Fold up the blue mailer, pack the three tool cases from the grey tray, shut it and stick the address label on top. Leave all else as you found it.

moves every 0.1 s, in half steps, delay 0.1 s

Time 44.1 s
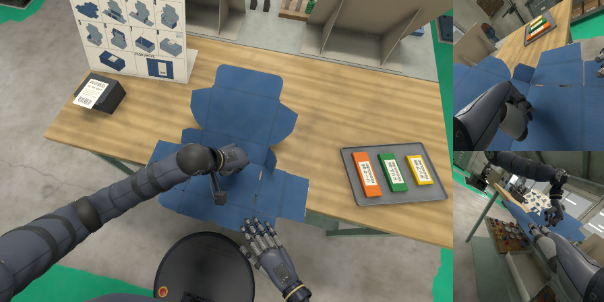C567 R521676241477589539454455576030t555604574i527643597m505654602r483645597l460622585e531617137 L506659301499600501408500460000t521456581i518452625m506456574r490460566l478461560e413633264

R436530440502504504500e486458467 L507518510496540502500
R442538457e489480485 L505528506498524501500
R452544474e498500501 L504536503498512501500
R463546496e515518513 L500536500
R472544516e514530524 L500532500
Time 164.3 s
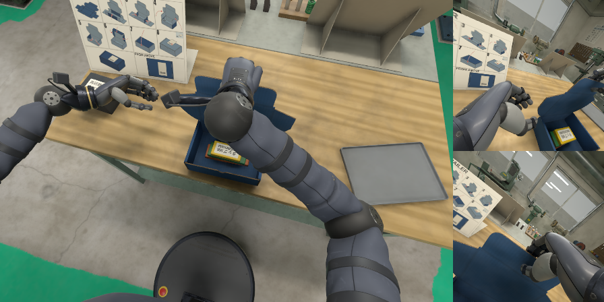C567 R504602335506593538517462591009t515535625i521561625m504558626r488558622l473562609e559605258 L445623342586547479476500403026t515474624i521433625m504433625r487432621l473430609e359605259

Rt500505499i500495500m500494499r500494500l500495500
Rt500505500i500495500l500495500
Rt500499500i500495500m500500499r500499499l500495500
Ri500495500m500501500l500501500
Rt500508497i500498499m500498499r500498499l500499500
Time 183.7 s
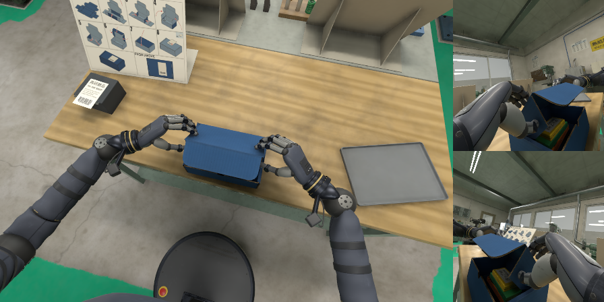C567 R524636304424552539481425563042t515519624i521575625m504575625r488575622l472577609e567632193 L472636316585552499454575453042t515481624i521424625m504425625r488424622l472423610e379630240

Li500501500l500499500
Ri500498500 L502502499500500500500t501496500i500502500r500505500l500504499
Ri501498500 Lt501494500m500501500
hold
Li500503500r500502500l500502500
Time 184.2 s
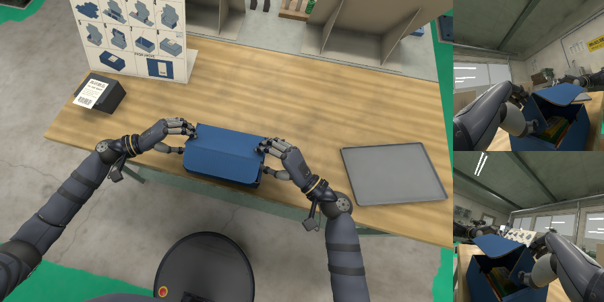C567 R524637303425551541480423560042t515518624i521575626m504575625r488575622l472577609e565633193 L472637315586551501455577456039t515479624i521424625m504426625r488429622l473427609e380631238

Lm500501500r500502500
Lt500498500
R509494496496502497500t501493501i500507500m500507500r500508500l500508500 L501498502503504507500t500499500i500502500l500501500
R529480491489506492500t501482500i500518499m500516500r500514500l501513500 L500496504509512520500
R535464490485510483500t501480499i500519499m500515500r500515500l501512499 L501494506514518529500t500500499e460460561
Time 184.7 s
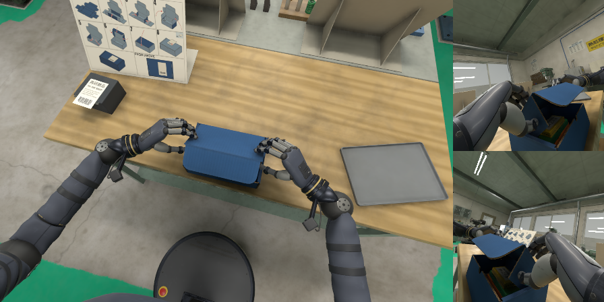C567 R524637303425553540480424561044t515517625i521575626m504576625r488576622l472579609e567633192 L472637316585553501452577457038t515478624i521425625m504427625r488431622l473428609e380631240

R516452492485516469500t500487499i500511500r500510500 L501492506515520533500i500501500
R497450495489520468500t499497500e608410500 L499494507515518531500t500501500
R488460494495518476500t499502500i500499500e588414509 L498496505509514524500t500503501m500498501r500494500l500494500
R486470493498514481500e553440510 L499496503507512519500
R485474492499512483500e513484505 L499496503508510516500m500499500
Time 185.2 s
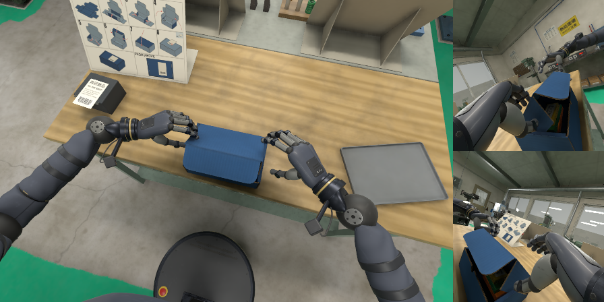C567 R528626301448574543473438573076t515501624i521592625m504591625r488592622l473591608e593611191 L471636317566575496426564477041t515480624i521423626m504426625r488428622l473426609e371619257

R482476491501516484500e469534490 L501496502509512518500i500503500
R473482484507526486500e425576472 L502494504510514522500
R470486479513532485500e391594461 L502494504512516525500i500504500
R463488473517536485500 L502492504514518529500
R457490470519540484500 L503492505515518531500i500504499
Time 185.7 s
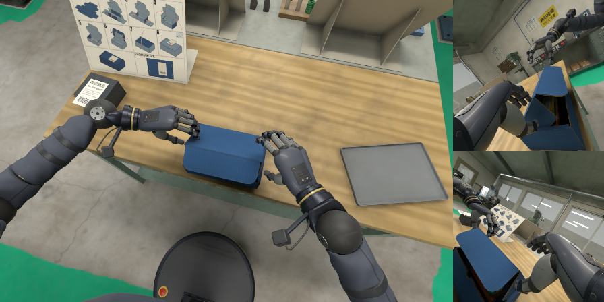C567 R522621298467577555479437575075t515501624i521592625m504591625r488592622l473591608e578625186 L471635318551586496414551492042t515481625i521424626m504425625r488425622l473423609e371614265

R446494479515534486500 L500496504509512520500
R435498493511524490500e352536477 Li500504499
R422502508506512493500e408520511
R415506521500502496500e457514540
R431516526e482510546 L502500499i501504500
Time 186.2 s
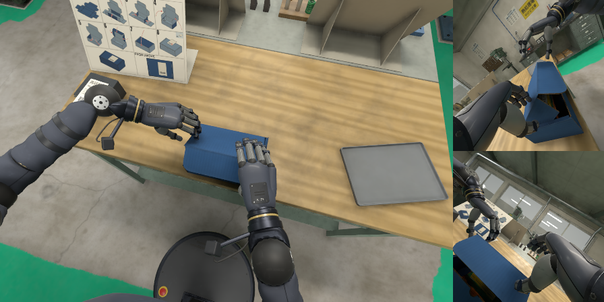C567 R507619295491571569491430571075t515501624i521592625m504591625r488592622l473591608e538640178 L471634319538592498408538503041t515481625i520424625m504425625r488425622l473423609e372610272

R453526527e494506534
R477534526501502502500e508502521 Li501504500
R497536526503504501500e517500512
R506536526e523500516
R509530529502500499500e518500518
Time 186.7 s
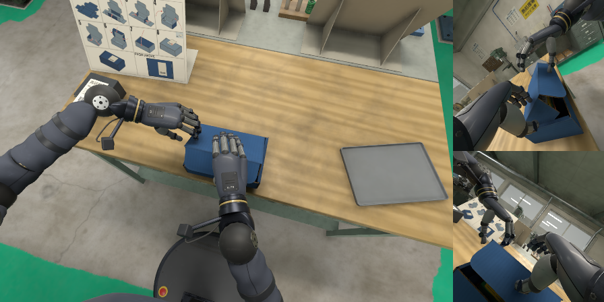C567 R496626302492571570492430571076t515501624i521592625m504591625r488592622l473591608e537641186 L471634319538592498408538503040t515481625i521427625m504425625r488425622l473423609e372610271

R506518522t501501500e507500510 Li500500499
Re501500502 Li500499500
Li500497500
R501502502t499502501
hold
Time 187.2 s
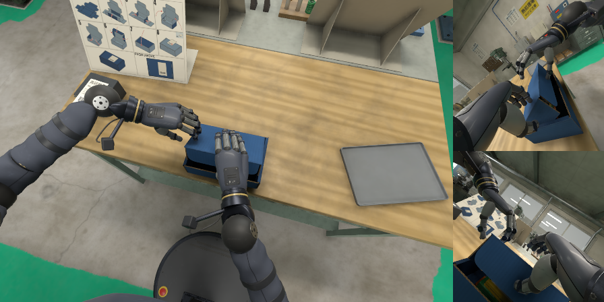C567 R497630306493571570492429570076t516501624i521592625m504591625r488592622l473591608e539641189 L471634319538592498408538503040t515481625i522427625m504425625r488425622l473423609e372610271

R501502502 Li499499500
L501502502
L504502503
hold
hold
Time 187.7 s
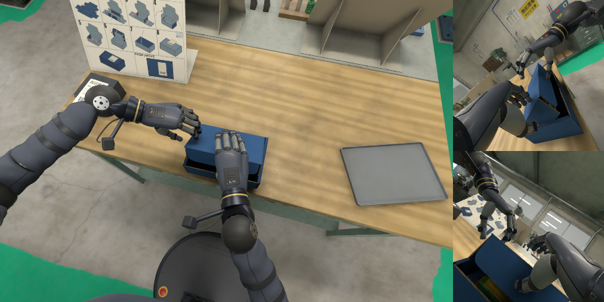C567 R497630306493571570492430570075t515502625i521592625m504591625r488592622l473591608e539641189 L471635319538592498408538503041t515481625i521425625m504425625r488425622l473423609e373610272

hold
R499516498t499502500 L497512495
R497530495 L497522488
R499528494 L497520488
R501522497 L498516490
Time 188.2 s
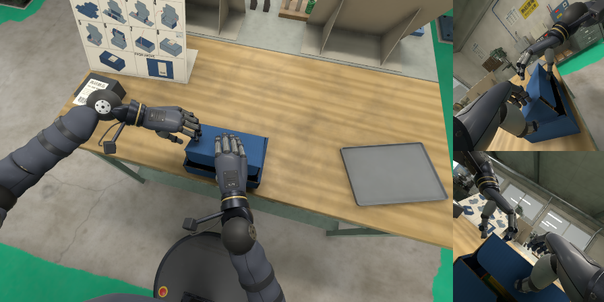C567 R497634305493571570492430571075t515502625i521592625m504591625r488592622l473591608e538641186 L471637317538592498408538503041t515481625i520425625m504425625r488425622l473423609e372611270

R500522500t499501500 L498518490i501501500
R499524498 L498522490
R499516498 L498522490
R499504498 L499522489i501502501
R501498497t498504500 L499524489
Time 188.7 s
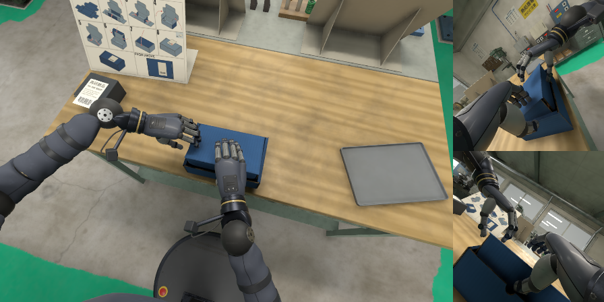C567 R496639304493571570492430570078t515499624i521592625m504591625r488592622l473591608e536641182 L470643315539592499408539502042t515481625i520424625m504425625r488425622l473423609e371612267

L500526491
R501498497t499507500 L501526493i502503500
R499496494 L501528493
R500492487t499508500 L501530493
R504488480t498508500 L499530494i501503499
